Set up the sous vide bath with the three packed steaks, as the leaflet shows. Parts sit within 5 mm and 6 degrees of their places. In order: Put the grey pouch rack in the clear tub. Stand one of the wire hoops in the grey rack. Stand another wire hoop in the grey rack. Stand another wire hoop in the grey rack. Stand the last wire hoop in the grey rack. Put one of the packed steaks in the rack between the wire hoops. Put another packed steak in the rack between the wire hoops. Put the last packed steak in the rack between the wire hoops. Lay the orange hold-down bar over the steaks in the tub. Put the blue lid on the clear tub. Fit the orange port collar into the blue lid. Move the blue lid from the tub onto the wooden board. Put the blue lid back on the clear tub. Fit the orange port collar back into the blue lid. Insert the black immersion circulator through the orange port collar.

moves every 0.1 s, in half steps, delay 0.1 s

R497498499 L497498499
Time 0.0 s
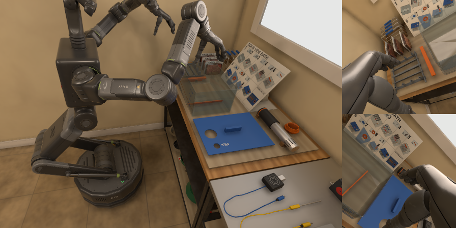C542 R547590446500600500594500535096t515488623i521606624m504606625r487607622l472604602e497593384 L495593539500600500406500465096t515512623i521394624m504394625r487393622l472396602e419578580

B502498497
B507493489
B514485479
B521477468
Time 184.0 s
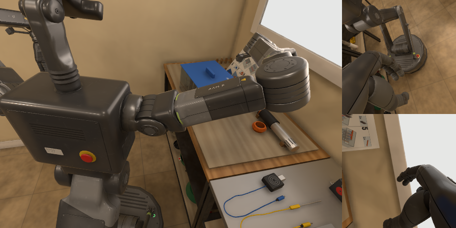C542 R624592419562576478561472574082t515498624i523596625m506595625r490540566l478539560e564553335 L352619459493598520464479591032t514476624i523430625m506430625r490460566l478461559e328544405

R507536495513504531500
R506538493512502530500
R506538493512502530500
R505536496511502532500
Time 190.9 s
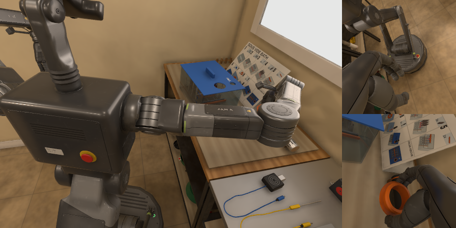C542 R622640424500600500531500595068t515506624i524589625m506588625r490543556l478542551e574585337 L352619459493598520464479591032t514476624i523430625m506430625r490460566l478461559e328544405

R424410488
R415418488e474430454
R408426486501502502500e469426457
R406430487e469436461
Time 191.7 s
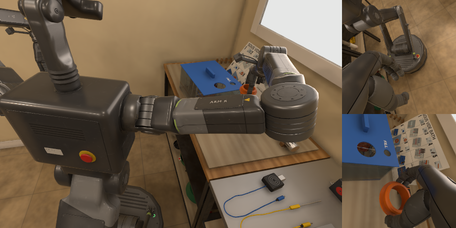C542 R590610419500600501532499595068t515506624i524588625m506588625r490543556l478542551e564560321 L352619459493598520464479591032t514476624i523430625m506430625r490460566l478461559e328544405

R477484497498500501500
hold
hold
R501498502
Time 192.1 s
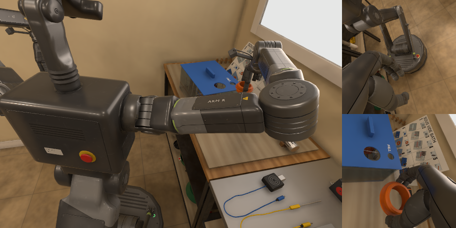C542 R585607418500600500532500595067t514506624i524588625m506588625r490543556l478542551e561557319 L352619459493598520464479591032t514476624i523430625m506430625r490460566l478461559e328544405

Rt501516499i499492500
B500501499
B501502495
B502504490
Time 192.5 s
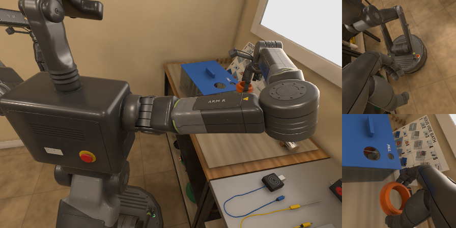C542 R586607417500600500532500595067t514506624i524588625m506588625r490543556l478542551e561558319 L352619460493598520464479591032t514476624i523430625m506430625r490460566l478461559e328544405

B504506485
B505509479
B506511474
Rt502516499 B507513469
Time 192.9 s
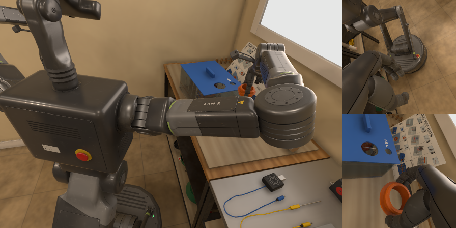C542 R586608411500600500537500593067t514506624i523588625m506588625r490543556l478542551e558558315 L356619466494598521469479593032t514476624i523430625m506430625r490460566l478461559e328544412

B509515464
B510517459
B511518454
B512520450
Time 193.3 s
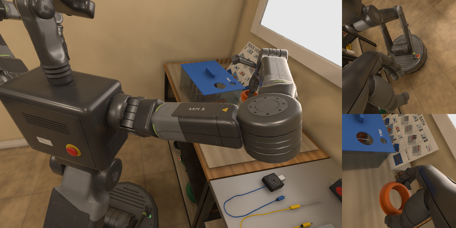C542 R586607399500600500548500588067t516506624i523588625m506588625r490543556l478542551e547558307 L363619480496598521480479596032t514476624i523430625m506430625r490460566l478461559e330544428

B513522446
B514524442
B515524438
B516526434
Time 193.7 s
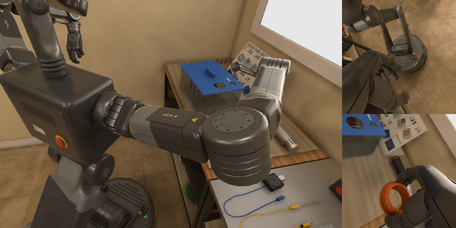C542 R583607380500600500562500579067t516506624i523588625m506588625r490543556l478542551e530558297 L377619498500598521497479598032t514476624i523430625m506430625r490460566l478461559e336544452

B516527432
B517529429
B519530425
B520531422
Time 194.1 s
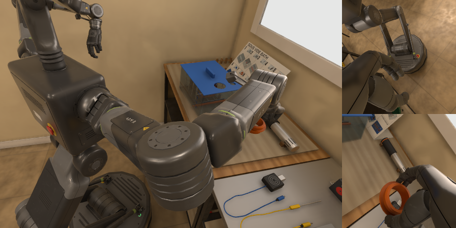C542 R576607358500600500577500564067t516506624i523588625m506588625r490543556l478542551e506558288 L399619517504598521517479596032t514476624i523430625m506430625r490460566l478461559e348544480

Rt500516499 B520531421
B520532420
B520533417
B521533416
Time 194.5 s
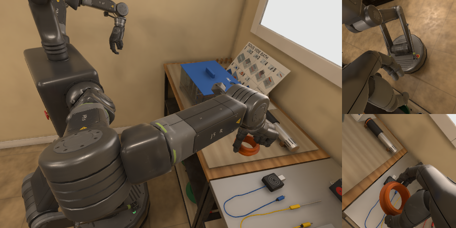C542 R561607335500600500590500543067t515506624i523588625m506588625r490543556l478542551e477558284 L429619532509598519540479589032t514476624i523430625m506430625r490460566l478461559e370544509

B521533416
B522534415
B521534415
B521534415
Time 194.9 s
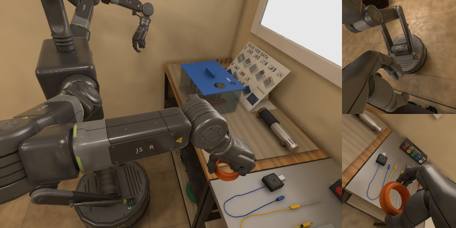C542 R540607316500600500598500518067t515506624i523588625m506588625r490543556l478542551e446558288 L463619540514598516562479576032t514476624i523430625m506430625r490460566l478461559e400544532

B521534415
B521533417
R503500501 B521533417
B521532419
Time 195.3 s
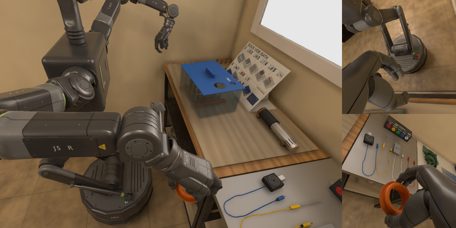C542 R515607303500600500600500492067t515506624i523588625m506588625r490543556l478542551e416558300 L498619539518598512579479557032t514476624i523430625m506430625r490460566l478461559e436544548

B520531420
B519530423
B518530426
B518529428
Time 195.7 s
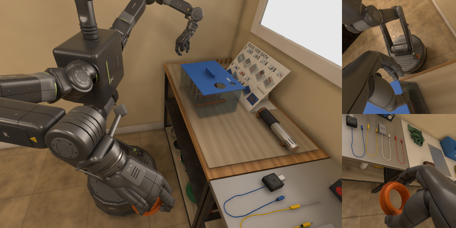C542 R489607296500600500595500468067t515506624i523588625m506588625r490543556l478542551e393558317 L530619530520598507591479536032t514476624i523430625m506430625r490460566l478461559e472544553

B517528431
Rt499516499 B516526434
B515525438
B514523443
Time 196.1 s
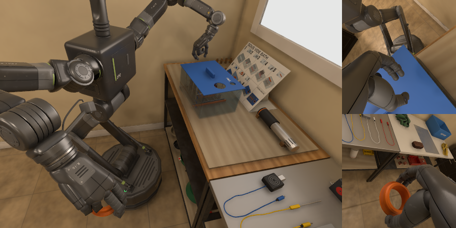C542 R466607296500600500586500449067t515506624i523588625m506588625r490543556l478542551e376558338 L555619516521598503596479517032t514476624i523430625m506430625r490460566l478461559e503544551

B513522446
B512520451
B511519454
B510517458
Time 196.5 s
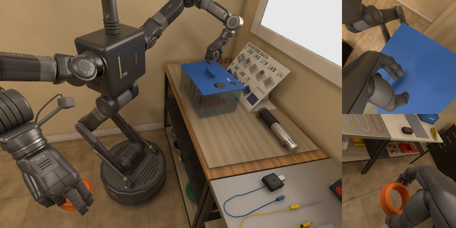C542 R449607299500600500577500436067t514506624i523588625m506588625r490543556l478542551e366558355 L572619502521598500598479501032t514476624i523430625m506430625r490460566l478461559e527544544

B508514464
B507512469
Rt501516499 B506511474
B505509479
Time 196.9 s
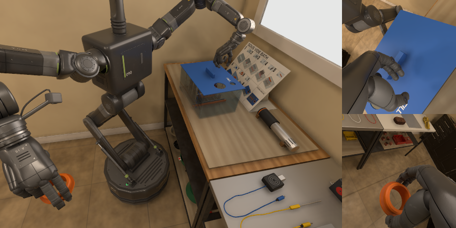C542 R438607303500600500570500428067t514506624i523588625m506588625r490543556l478542551e361558368 L582619491521598497597479490032t514476624i523430625m506430625r490460566l478461559e543544538

B503507484
B502504489
B501502495
hold
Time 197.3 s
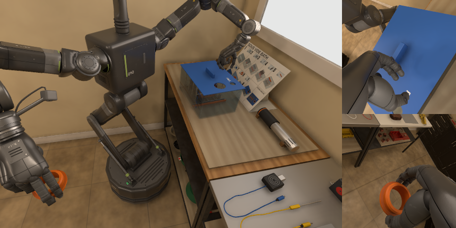C542 R433607305500600500566500425067t514506624i523588625m506588625r490543556l478542551e359558374 L585619487521598496597479486032t514476624i523430625m506430625r490460566l478461559e550544534

hold
hold
hold
Rt502516499 L501500502
L494500502499494503500
